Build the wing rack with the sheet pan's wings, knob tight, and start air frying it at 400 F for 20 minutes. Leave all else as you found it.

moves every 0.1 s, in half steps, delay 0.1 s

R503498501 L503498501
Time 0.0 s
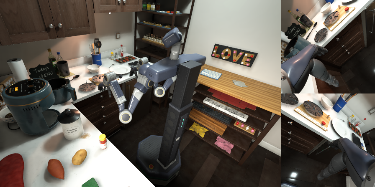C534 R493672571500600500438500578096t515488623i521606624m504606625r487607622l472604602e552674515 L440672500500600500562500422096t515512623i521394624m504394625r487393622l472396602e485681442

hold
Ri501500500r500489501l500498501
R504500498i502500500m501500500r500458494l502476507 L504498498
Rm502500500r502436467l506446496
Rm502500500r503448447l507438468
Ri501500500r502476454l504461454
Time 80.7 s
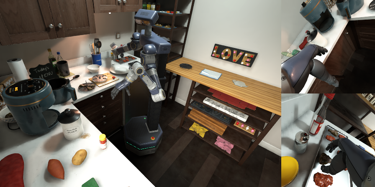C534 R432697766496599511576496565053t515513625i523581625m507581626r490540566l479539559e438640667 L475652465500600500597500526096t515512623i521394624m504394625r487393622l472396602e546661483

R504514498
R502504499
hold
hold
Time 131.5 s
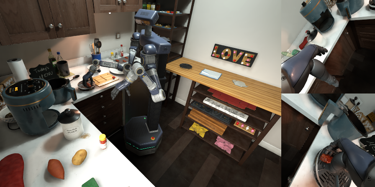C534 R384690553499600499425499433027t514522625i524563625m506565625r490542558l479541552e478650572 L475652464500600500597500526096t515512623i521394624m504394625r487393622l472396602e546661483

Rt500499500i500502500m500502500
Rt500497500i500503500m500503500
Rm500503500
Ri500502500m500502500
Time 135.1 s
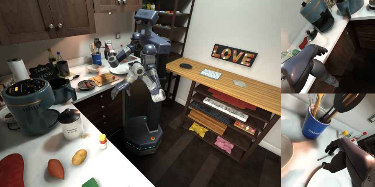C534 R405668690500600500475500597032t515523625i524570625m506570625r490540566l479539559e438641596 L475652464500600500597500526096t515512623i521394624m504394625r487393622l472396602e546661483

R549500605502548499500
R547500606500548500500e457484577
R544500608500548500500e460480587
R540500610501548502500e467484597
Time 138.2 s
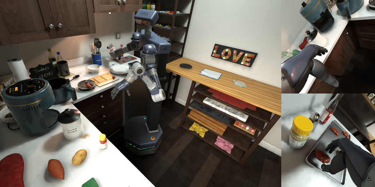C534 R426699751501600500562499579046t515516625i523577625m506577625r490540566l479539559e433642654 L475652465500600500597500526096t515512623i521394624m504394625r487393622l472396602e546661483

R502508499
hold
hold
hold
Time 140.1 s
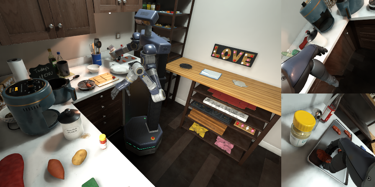C534 R425700750500600500562500579030t515524624i524570625m507568625r491540562l479539556e433643654 L475652465500600500597500526096t515512623i521394624m504394625r487393622l472396602e546661483

Rr500500497l500500498
R503492501r500500497l500500498
R503474501
R503446501500496500500
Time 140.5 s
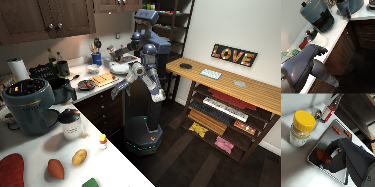C534 R426699751500600500562500579030t515524624i524570625m507568625r491540559l479540553e432642654 L475652465500600500597500526096t515512623i521394624m504394625r487393622l472396602e546661483

R503416501500492500500t500509498r499501499l500501498
R500398491500482500500e475462475
R495390478500470500500e471458459
R485408451500462500500t501509498r500501499l500501499e475470436
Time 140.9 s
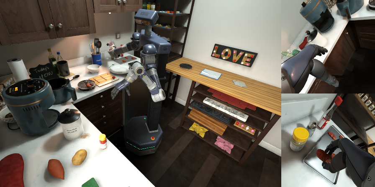C534 R425680749500600500553500585030t515524624i524570625m507568625r490540557l479541551e427634648 L475652465500600500597500526096t515512623i521394624m504394625r487393622l472396602e546661483

R476440420500458500500e483490412
R469470399500454500500e493504393
R465488392500450500500r500502499e504512389
R465496392500448500500e514512395
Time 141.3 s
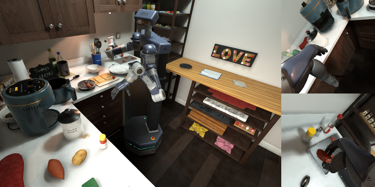C534 R419668731500600501522499598030t515524624i524570625m507568625r490541557l478542551e425634626 L475652465500600500597500526096t515512623i521394624m504394625r487393622l472396602e546661483

R470500396499448498500
R471500402499448498500
R470500405500448500500
R471500407498446501500
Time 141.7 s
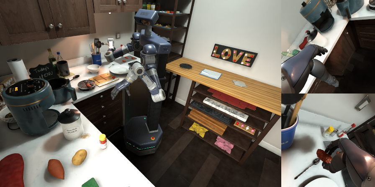C534 R411668708500600502481498598030t515524624i524570625m507568625r490543556l478542551e431638606 L475652464500600500597500526096t515512623i521394624m504394625r487393622l472396602e546661483

R471500411497446499500e530504441
R472500413499448498500e530504450
R473500415500448500500e532508454
R473500415498448501500
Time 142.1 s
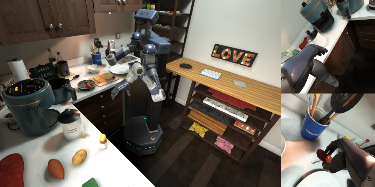C534 R404668687500600501444499583030t515524624i524570625m507568625r490543556l478542551e439640594 L475652464500600500597500526096t515512623i521394624m504394625r487393622l472396602e546661483

R472500417498448501500
R472500417500446500500
R472500417499446498500
R473500419497448499500e518500479
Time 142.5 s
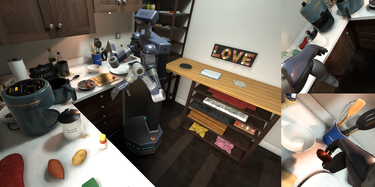C534 R397668668499600501415499553030t515524624i524570625m507568625r490543556l478542551e445642588 L475652464500600500597500526096t515512623i521394624m504394625r487393622l472396602e546661483

R475500418498448501500e517498480
R474500417498448501500e517500484
R472500417500448500500e514502488
R472500417500446500500e510500490
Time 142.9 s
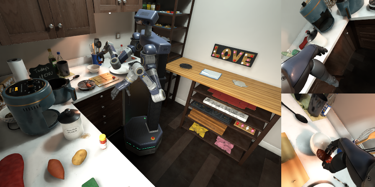C534 R390668649499600501401499515030t515524624i524570625m507568625r490543556l478542551e449643584 L475652464500600500597500526096t515512623i521394624m504394625r487393622l472396602e546661483

R472500417498448501500e507498492
R473498415498448501500e505496493
R472498413498448501500e502494495
R470498409497448499500e498492496
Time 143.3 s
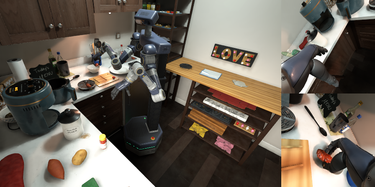C534 R383668630499600500403499474030t515524624i524570625m507568625r490543556l478542551e450642582 L475652464500600500597500526096t515512623i521394624m504394625r487393622l472396602e546661483

R469500408500448500500e496490497
R468500406500448500500e494488497
R468498401498448501500e490484498
R466498398498448501500e488484502
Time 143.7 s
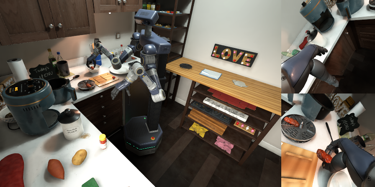C534 R376669608500600500422500438030t515524624i524570625m507568625r490543556l478542551e449639581 L475652464500600500597500526096t515512623i521394624m504394625r487393622l472396602e546661483

R464498394498448501500e482478505
R464500394498452501500e478474505
R463498393498456501500e474468507
R467508400498460501500
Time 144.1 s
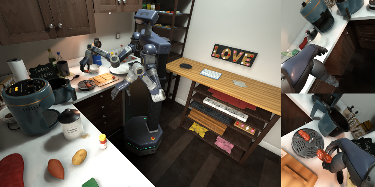C534 R367669584500600500452500412030t515524624i524570625m507568625r490543556l478542551e444634582 L475652464500600500597500526096t515512623i521394624m504394625r487393622l472396602e546661483

R470524414498468501500
R480536441498476501500
R490536473498484501500
R495528496
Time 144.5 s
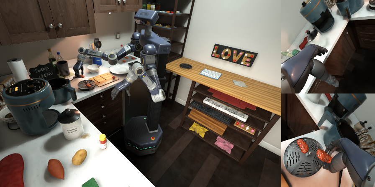C534 R362674567501600500474500403030t515524624i524570625m507568625r490543556l478542551e439631587 L475652464500600500597500526096t515512623i521394624m504394625r487393622l472396602e546661483

R499512503
R504500503499500503500
R504498503
hold
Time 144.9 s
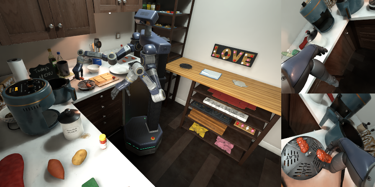C534 R361677566500600499475499403030t515524624i524570625m507568625r490543556l478542551e440632587 L475652464500600500597500526096t515512623i521394624m504394625r487393622l472396602e546661483

R499508503500498500500
R499522503500496500500
R500538504498496501500
R500548504
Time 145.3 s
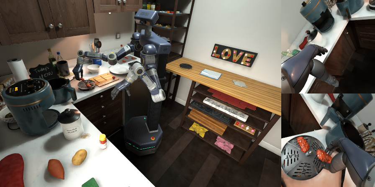C534 R361681566499600499477499403030t515524624i524570625m507568625r490543556l478542551e439634589 L475652464500600500597500526096t515512623i521394624m504394625r487393622l472396602e546661483

R502546504
R504534503500500500500
R503518501i499495499m500495499
hold
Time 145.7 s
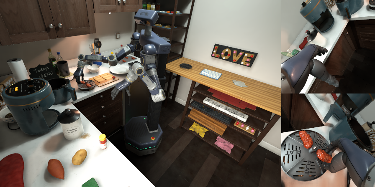C534 R361690566499600499478499403030t515524624i524570625m507568625r490543556l478542551e439637591 L475652464500600500597500526096t515512623i521394624m504394625r487393622l472396602e546661483

hold
R502498504
hold
hold
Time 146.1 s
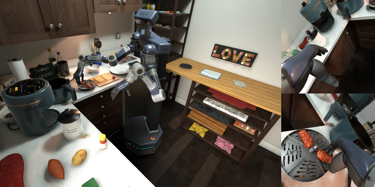C534 R361690566499600499478499402030t515524624i524569625m507567625r490543556l478542551e439637591 L475652464500600500597500526096t515512623i521394624m504394625r487393622l472396602e546661483

hold
R503498505
hold
R502500504
hold
